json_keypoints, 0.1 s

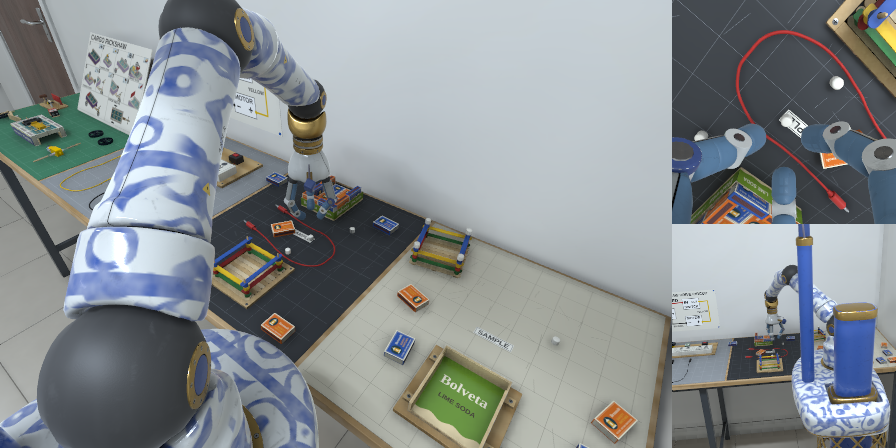R 554 272 97, -2 -2 -100, -22 97 -1, 30, tips 0 -23 147, 19 11 147, -20 11 147. Base. Camera 25 -224 614, 62 50 -61, 63 -78 0
{"arm": {"points": [557.0, 273.8, 216.6, 559.6, 247.5, 97.0, 548.6, 295.9, 96.4], "thumb": [0.0, -23.1, 146.9], "index": [19.4, 11.3, 146.5], "middle": [-19.9, 11.4, 146.9]}, "base": [0.0, 0.0, 0.000]}

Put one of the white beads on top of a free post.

{"arm": {"points": [602.2, 245.7, 212.4, 608.2, 221.1, 92.5, 594.2, 268.8, 92.3], "thumb": [0.0, -23.5, 146.5], "index": [18.8, 10.8, 146.0], "middle": [-19.4, 11.6, 146.8]}, "base": [0.0, -0.1, 0.000]}
